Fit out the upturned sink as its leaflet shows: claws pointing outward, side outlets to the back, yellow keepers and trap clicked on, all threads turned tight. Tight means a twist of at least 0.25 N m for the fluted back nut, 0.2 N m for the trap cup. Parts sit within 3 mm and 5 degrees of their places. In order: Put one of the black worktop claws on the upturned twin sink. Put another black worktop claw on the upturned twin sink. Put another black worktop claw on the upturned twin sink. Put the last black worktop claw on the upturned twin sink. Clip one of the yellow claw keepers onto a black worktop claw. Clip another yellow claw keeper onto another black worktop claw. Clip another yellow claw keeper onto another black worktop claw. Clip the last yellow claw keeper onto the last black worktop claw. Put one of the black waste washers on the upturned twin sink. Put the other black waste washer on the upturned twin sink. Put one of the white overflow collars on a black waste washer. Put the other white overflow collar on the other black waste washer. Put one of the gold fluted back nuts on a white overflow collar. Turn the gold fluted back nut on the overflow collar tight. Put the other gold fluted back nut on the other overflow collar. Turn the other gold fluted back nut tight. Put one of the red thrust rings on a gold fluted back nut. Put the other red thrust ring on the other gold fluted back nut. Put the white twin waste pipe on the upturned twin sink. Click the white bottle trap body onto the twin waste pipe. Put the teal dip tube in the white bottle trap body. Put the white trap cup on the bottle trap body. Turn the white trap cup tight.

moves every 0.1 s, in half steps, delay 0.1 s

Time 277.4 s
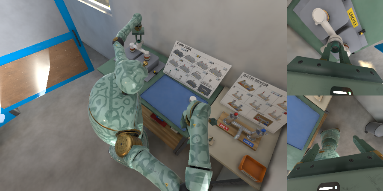C556 R550675310500600499510499401110e533636241 L483702545500600500400500499027e446664485

L500500500500500500519
hold
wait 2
L498498499
L498482499
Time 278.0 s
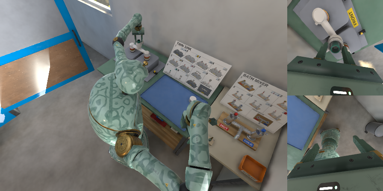C556 R550675310500600499510499401110e533636241 L483702545500600500400500499046e446664485

L499462497500500500503
L521458474
L550466444500500500504
L570488420
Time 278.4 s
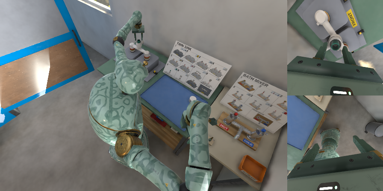C556 R550675310500600499510499401110e533636241 L486695541500600500400500499051e446662485

L579514409497500501503
L583532406
L582540408498498499503e507508503
L582542408e515512505
